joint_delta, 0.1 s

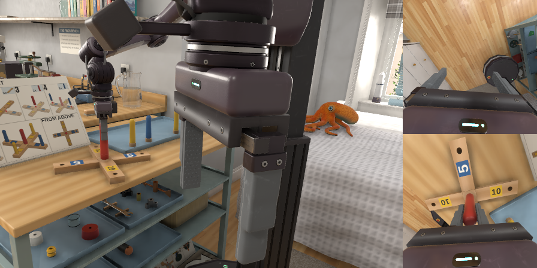R joints 30 55 -54 97 -75 -32 117, 393 -281 109, 0 0 -100, 0 -100 0, 26. L joints -13 107 -11 100 -63 12 103, 375 520 284, 0 1 -100, 0 -100 -1, 110. Torso joints 859. Base. Camera 487 731 419, -39 -87 -29, -92 39 6

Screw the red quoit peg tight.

R477490533495489487755474 B500500500
